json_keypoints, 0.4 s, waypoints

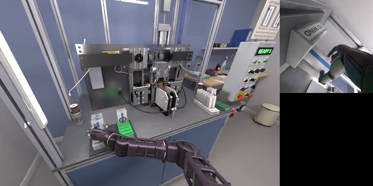R 592 42 104, 100 3 -2, -3 100 0, 31, tips 13 9 94, 13 69 94, 5 37 55, -8 34 50, -18 33 45. Base. Head -20 26. Camera 137 -33 497, 85 -31 -44, -34 -94 0
{"arm": {"points": [472.5, 38.8, 106.3, 593.2, 16.7, 104.4, 591.7, 67.6, 104.3], "thumb": [12.8, 9.2, 93.9], "index": [13.0, 68.6, 93.7], "middle": [5.3, 36.8, 55.3], "ring": [-7.8, 33.6, 50.0], "little": [-17.6, 33.1, 45.0]}, "base": [0.0, 0.0, 0.000], "head": [-0.350, 0.449]}

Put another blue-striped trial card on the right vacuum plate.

{"arm": {"points": [467.8, 36.0, 161.1, 588.2, 21.4, 159.9, 587.2, 57.4, 159.9], "thumb": [12.8, 12.8, 93.8], "index": [13.1, 65.1, 92.9], "middle": [5.3, 37.8, 53.6], "ring": [-8.8, 35.4, 47.1], "little": [-17.6, 34.1, 43.6]}, "base": [0.0, 0.1, 0.000]}
